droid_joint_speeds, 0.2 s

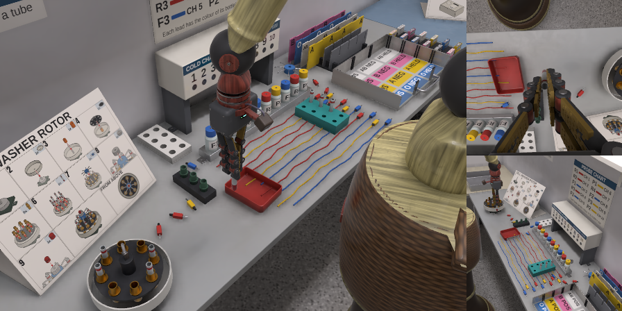R joints -10 3 39 111 -3 27 33, 444 68 224, 0 -2 -100, 35 93 -2, 9. Torso joints 411. Base. Camera 175 729 871, 29 -70 -65, -93 -38 0

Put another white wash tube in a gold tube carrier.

[-0.53, 0.26, -0.09, -0.34, 0.00, 0.18, 0.52, 1.00, 0.000, 0.000, 0.000, 0.00]
